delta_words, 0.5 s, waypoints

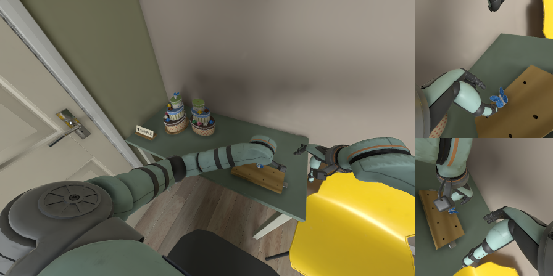R 292 407 239, 0 100 1, 2 -1 100, 81, tips 13 -11 103, 18 88 105, 3 89 106. L 198 508 336, 1 100 3, -45 3 -89, 27, tips 13 -12 105, 13 -66 105, 6 -37 62. Base. Head 27 42. Camera 580, -4 74 68, 100 5 0

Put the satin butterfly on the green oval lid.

R right 0t500500500i500501500m500500500 L right 9 down 9 near 11 tipaway 0 close 1t500500500i500500500m500500500 B500500500 E500500
